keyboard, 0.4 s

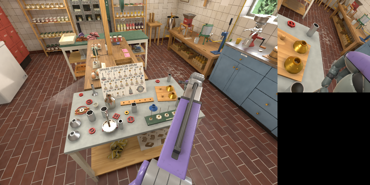R 359 628 709, 0 100 0, 26 0 97, 0, tips 18 39 103, 20 53 103, 7 32 73, -8 29 66, -17 31 58. Base. Camera 833, 0 67 74, 100 0 0

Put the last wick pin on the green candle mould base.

> d58 f45 s24
